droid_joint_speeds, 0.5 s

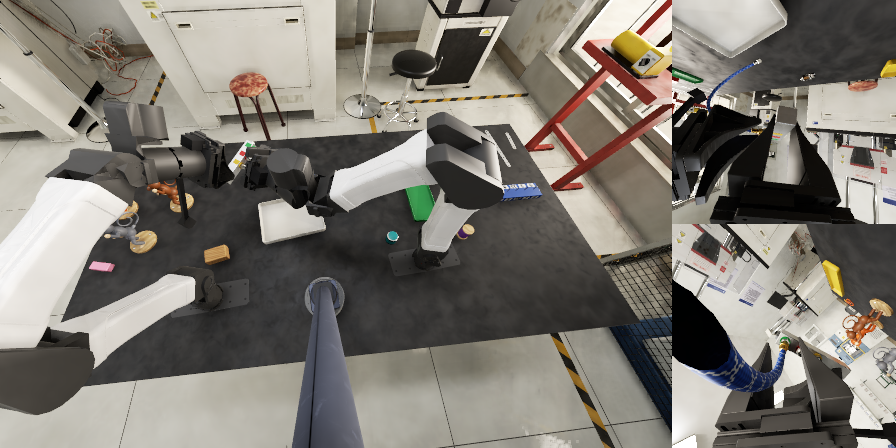R joints 68 7 126 -39 122 -51, 345 95 200, 80 59 -7, -40 45 -80, 37. L joints 18 -36 126 41 76 -17, 303 189 190, 62 -46 -63, 64 77 6, 21. Camera -98 -11 625, 45 -8 -89, -18 -98 0

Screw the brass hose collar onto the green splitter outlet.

[0.07, 0.52, 0.16, -1.19, 0.18, -1.66, 0.36, 0.00, 0.00, 0.00, 0.00, 0.00, 0.00, 0.85]
